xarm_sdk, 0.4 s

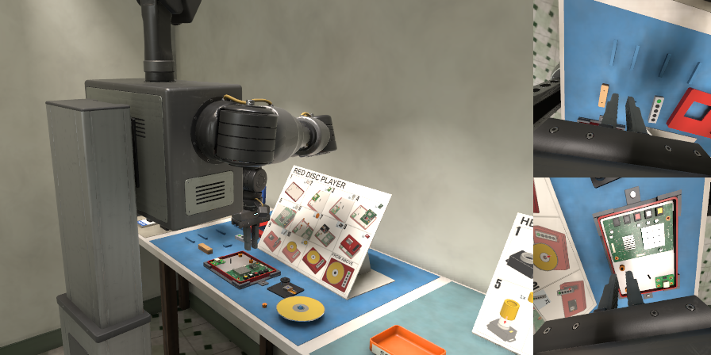R 395 103 65, 0 0 -100, -100 8 0, 14. L 398 322 102, 0 0 -100, 100 -8 0, 14. Base. Camera -483 -906 622, 66 71 -25, 73 -68 1
right.set_servo_cartesian([394.9, 103.0, 65.2, -179.8, 0.2, -94.7])
right.set_gripper_position(112)
left.set_servo_cartesian([398.2, 322.3, 102.0, -179.9, 0.0, 85.3])
left.set_gripper_position(112)
base.move(0.0, 0.0, 0.0)

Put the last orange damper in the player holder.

right.set_servo_cartesian([394.1, 102.9, 66.3, -179.9, 0.2, -94.7])
left.set_servo_cartesian([398.0, 322.1, 102.2, -179.9, 0.0, 85.3])
base.move(0.0, 0.0, -0.3)
